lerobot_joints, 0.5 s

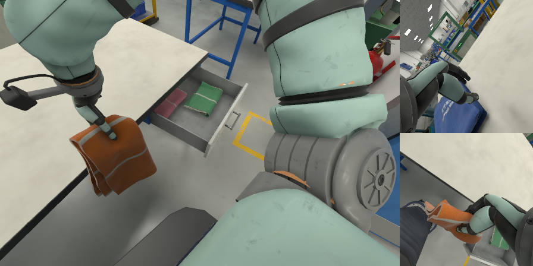R joints 138 50 -117 115 138 -67 87, 394 -67 983, -56 -6 -83, 82 7 -56, 9, tips 10 20 105, 19 41 105, 1 42 106. L joints 65 106 -52 131 78 -60 79, 483 333 1002, 17 0 -99, -99 0 -17, 35, tips 13 -15 105, 17 -63 106, 3 -63 106. Torso joints 198. Base. Head -43 49. Camera 142 -52 1306, 34 -45 -83, -67 -73 13
{"right_j1.pos": 137.8, "right_j2.pos": 49.9, "right_j3.pos": -116.6, "right_j4.pos": 115.2, "right_j5.pos": 137.7, "right_j6.pos": -67.0, "right_j7.pos": 86.8, "right_grip.pos": 11, "right_thumb_x.pos": 9.6, "right_thumb_y.pos": 19.9, "right_thumb_z.pos": 105.4, "right_index_x.pos": 19.5, "right_index_y.pos": 40.9, "right_index_z.pos": 105.2, "right_middle_x.pos": 1.2, "right_middle_y.pos": 42.2, "right_middle_z.pos": 106.1, "left_j1.pos": 64.8, "left_j2.pos": 106.0, "left_j3.pos": -52.0, "left_j4.pos": 131.3, "left_j5.pos": 78.5, "left_j6.pos": -60.3, "left_j7.pos": 78.8, "left_grip.pos": 43, "left_thumb_x.pos": 12.8, "left_thumb_y.pos": -15.4, "left_thumb_z.pos": 104.5, "left_index_x.pos": 17.5, "left_index_y.pos": -62.6, "left_index_z.pos": 105.7, "left_middle_x.pos": 3.1, "left_middle_y.pos": -63.1, "left_middle_z.pos": 105.7, "t1.pos": 198.3, "forward.pos": 0.0, "left.pos": 0.0, "turn_left.pos": 0.0, "pan.pos": -43.0, "tilt.pos": 48.8}

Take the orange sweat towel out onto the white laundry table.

{"right_j1.pos": 138.8, "right_j2.pos": 37.3, "right_j3.pos": -113.4, "right_j4.pos": 109.6, "right_j5.pos": 140.2, "right_j6.pos": -64.5, "right_j7.pos": 95.3, "right_grip.pos": 0, "right_thumb_x.pos": 15.1, "right_thumb_y.pos": 48.4, "right_thumb_z.pos": 96.4, "right_index_x.pos": 15.8, "right_index_y.pos": 27.0, "right_index_z.pos": 98.2, "right_middle_x.pos": 4.6, "right_middle_y.pos": 33.6, "right_middle_z.pos": 101.5, "left_j1.pos": 64.8, "left_j2.pos": 106.0, "left_j3.pos": -52.0, "left_j4.pos": 131.3, "left_j5.pos": 78.5, "left_j6.pos": -60.3, "left_j7.pos": 78.8, "left_grip.pos": 44, "left_thumb_x.pos": 12.8, "left_thumb_y.pos": -15.5, "left_thumb_z.pos": 104.5, "left_index_x.pos": 17.4, "left_index_y.pos": -63.0, "left_index_z.pos": 105.9, "left_middle_x.pos": 3.5, "left_middle_y.pos": -62.8, "left_middle_z.pos": 105.6, "t1.pos": 198.3, "forward.pos": -0.1, "left.pos": 0.0, "turn_left.pos": 0.0, "pan.pos": -42.9, "tilt.pos": 48.8}
